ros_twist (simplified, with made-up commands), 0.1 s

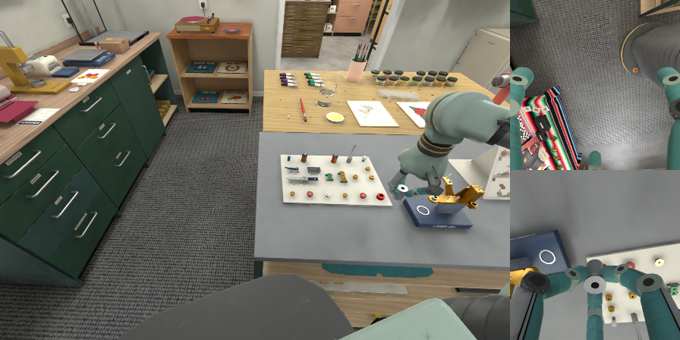R 333 -519 115, 3 -10 -99, 89 46 -2, 18, tips 0 -17 146, 14 8 146, -16 9 146. L 336 443 397, 0 0 -100, 0 -100 0, 142, tips 0 82 147, 71 -41 147, -71 -41 147. Base. Head -18 45. Camera 101 -26 565, 67 -22 -71, -31 -95 0

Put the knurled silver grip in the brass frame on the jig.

right_twist: {linear: {x: -0.126, y: -0.091, z: -0.076}, angular: {x: -0.06, y: 0.00, z: 0.00}}
right_gripper: {position: 0.004}
right_thumb: {thumb_x: 0.000, thumb_y: 0.000, thumb_z: 0.000}
right_index: {index_x: 0.000, index_y: 0.000, index_z: 0.000}
right_middle: {middle_x: 0.000, middle_y: 0.000, middle_z: 0.000}
left_twist: {linear: {x: -0.003, y: 0.000, z: 0.001}, angular: {x: 0.00, y: 0.00, z: 0.00}}
left_gripper: {position: 0.142}
left_thumb: {thumb_x: 0.000, thumb_y: 0.000, thumb_z: 0.000}
left_index: {index_x: 0.000, index_y: 0.000, index_z: 0.000}
left_middle: {middle_x: 0.000, middle_y: 0.000, middle_z: 0.000}
cmd_vel: {linear: {x: 0.000, y: 0.000}, angular: {z: 0.00}}
head: {pan: 0.00, tilt: 0.00}
